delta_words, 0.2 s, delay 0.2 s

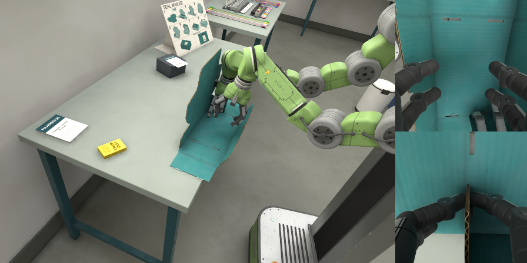R 191 688 991, -4 99 10, -38 8 -92, 0, tips 19 1 140, 18 15 144, -18 76 146, -18 -38 146. L 192 588 791, -14 99 6, -92 -15 37, 55, tips 18 38 146, 18 -33 146, -18 -32 146, -18 38 147. Base. Camera 1506, 9 65 76, 99 -13 0

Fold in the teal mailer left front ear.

R right 4 down 21 near 1 tipaway 2 tipright 3t500510494i500485495m500489505r500499500 L right 7 up 1 near 117 tipaway 3 tipleft 1 open 5t500500500i500496500m500494500r500500500 B500500500
